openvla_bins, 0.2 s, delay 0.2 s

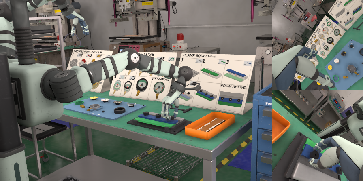R 156 115 1383, 6 97 23, -83 18 -53, 23, tips 12 21 104, 20 56 104, 4 57 106, -9 36 47. L -283 -288 1584, 6 97 24, -64 22 -74, 81, tips 13 10 103, 18 -89 104, 3 -89 105, -11 -90 102. Base. Camera 1298, -6 -97 -24

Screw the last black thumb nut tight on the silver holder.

127 127 128 123 43 108 107 129 128 128 128 127 129 129 127 129 128 127 131 128 128 128 128 128 128 255 128 128 128 128 128 128 128 128 128 128 128 128 128 128 128
